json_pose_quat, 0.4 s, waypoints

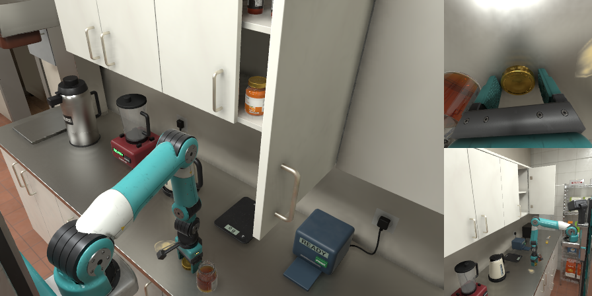R 590 -50 16, 0 -1 -100, 15 99 -1, 69. Camera 38 -666 1064, 63 54 -56, 65 -76 1
{"arm": {"position": [0.590, -0.050, 0.016], "rotation": [0.000, -0.077, -0.997, 0.003], "gripper": 0.069}}

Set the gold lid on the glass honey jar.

{"arm": {"position": [0.590, -0.050, 0.018], "gripper": 0.048}}
